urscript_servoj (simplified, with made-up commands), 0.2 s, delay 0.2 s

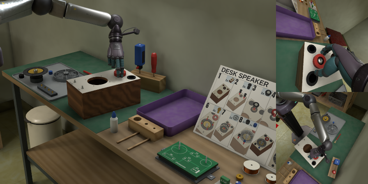R joints -8 89 -67 45 35 80 103, 629 -235 151, 0 0 -100, -62 -78 0, 69, tips 16 5 124, 24 89 125, 7 88 126, -10 41 60, -22 40 55. Torso joints 886. Base. Camera -424 -1495 821, 62 66 -43, 73 -68 1
servoj([-0.1480, 1.5573, -1.1631, 0.7868, 0.6096, 1.3965, 1.7985])
rq_move(72)
set_thumb([0.016, 0.005, 0.124])
set_index([0.024, 0.089, 0.125])
set_middle([0.007, 0.088, 0.126])
set_ring([-0.010, 0.041, 0.060])
set_little([-0.022, 0.040, 0.055])
set_torso([0.886])
set_base([0.000, 0.000, 0.0000])

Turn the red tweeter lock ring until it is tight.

servoj([-0.2184, 1.5150, -1.1495, 0.9363, 0.5928, 1.2265, 1.6186])
rq_move(76)
set_thumb([0.015, 0.006, 0.124])
set_index([0.024, 0.088, 0.125])
set_middle([0.006, 0.088, 0.126])
set_ring([-0.010, 0.042, 0.064])
set_little([-0.021, 0.039, 0.059])
set_base([0.000, 0.000, -0.0003])
